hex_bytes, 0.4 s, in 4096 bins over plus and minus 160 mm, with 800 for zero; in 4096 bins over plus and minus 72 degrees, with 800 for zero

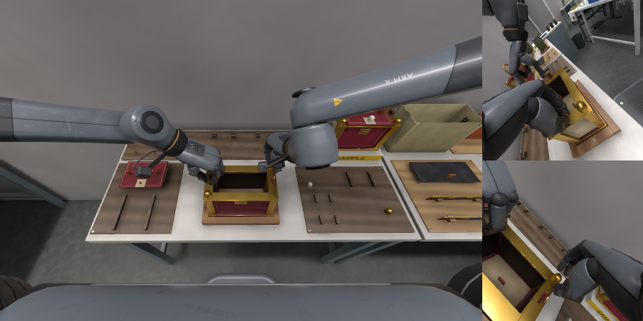R 92 462 317, 1 100 0, -20 0 98, 25, tips 17 26 124, 25 67 125, 6 67 125, -13 40 66. L -88 478 272, 0 100 0, -100 0 0, 0, tips 17 -38 122, 24 -53 124, 6 -54 124, -14 -43 56. Base. Head 0 55. Camera 1405, 0 82 57, 100 0 0

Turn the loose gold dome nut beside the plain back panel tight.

8007F584E8018044C7BD7800800800800800800800800800800800800800800800800800800FFF800800800800800800800800800800800800800800800800800
